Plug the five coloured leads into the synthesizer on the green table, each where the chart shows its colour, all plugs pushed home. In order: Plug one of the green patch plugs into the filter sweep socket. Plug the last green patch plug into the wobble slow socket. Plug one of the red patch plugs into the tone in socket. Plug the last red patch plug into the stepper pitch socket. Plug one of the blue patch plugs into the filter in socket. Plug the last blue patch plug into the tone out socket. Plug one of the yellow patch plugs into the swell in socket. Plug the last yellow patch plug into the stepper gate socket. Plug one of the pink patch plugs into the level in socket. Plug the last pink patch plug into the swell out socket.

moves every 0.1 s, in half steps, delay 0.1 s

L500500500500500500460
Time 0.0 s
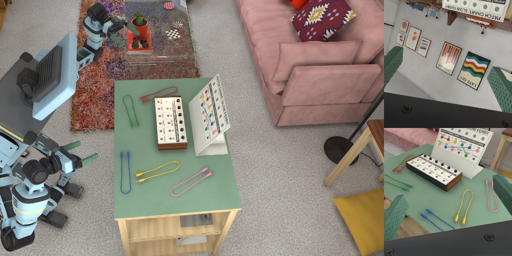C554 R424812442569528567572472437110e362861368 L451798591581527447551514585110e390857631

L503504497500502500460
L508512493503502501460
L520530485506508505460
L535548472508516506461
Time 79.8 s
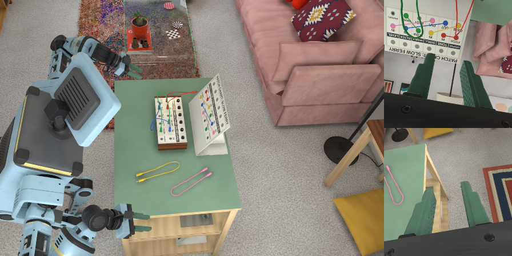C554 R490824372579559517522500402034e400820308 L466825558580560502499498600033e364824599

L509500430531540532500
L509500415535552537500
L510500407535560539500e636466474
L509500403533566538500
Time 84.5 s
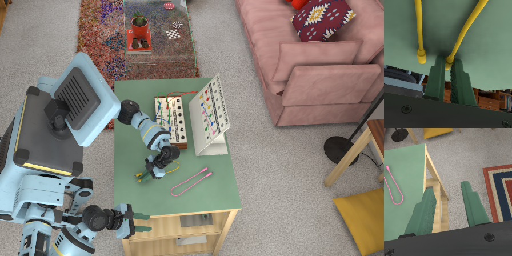C554 R490825372579559517521500402034e399820308 L472899455439574472542500409009e451856526

L511406543502502479500e505444557
L520382576503502463500
L526366603506504452500
L529360617510506444500
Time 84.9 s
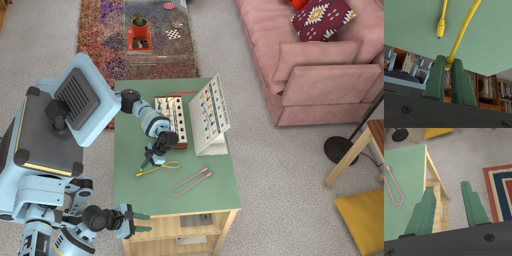C554 R490824372579559517522500402034e400820308 L475876467456586475540493409009e451839544

L530360623513506441500
L529362625515508441500e451406591
Re502502499 L531372624515508441500e434390590
L531388624517508442500e423402583
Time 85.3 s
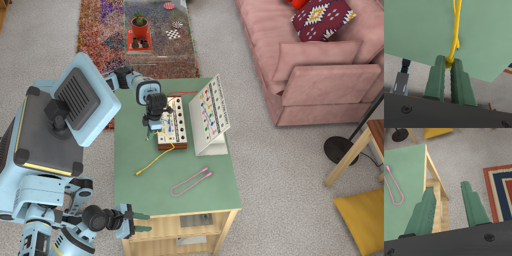C554 R490825372579559517522500402034e400820308 L481849490492598483532486406009e445824559

L531418624520506443500e422448577
L531450624520506443500e419488576
L533476624522506443500
L530492623524506442500
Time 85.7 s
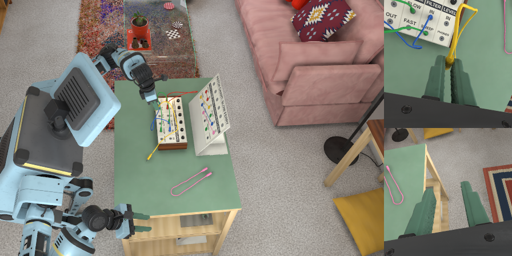C554 R490825372579559517522500402034e400821308 L488831517534594495521487403009e427811577

L529510617523504447500
L526526603521502454500
L518554570515502468500
L510582537509500482500
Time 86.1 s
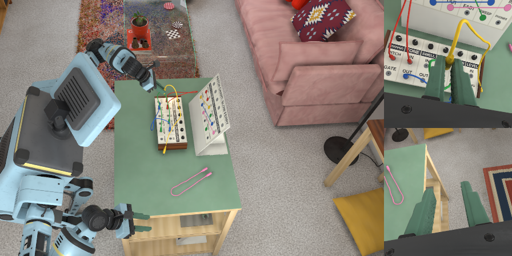C554 R490824372579559517522500402034e400821308 L495834544570571508514498401009e404822593

L505600515
L501610504502500499500
L500614500
L498612501
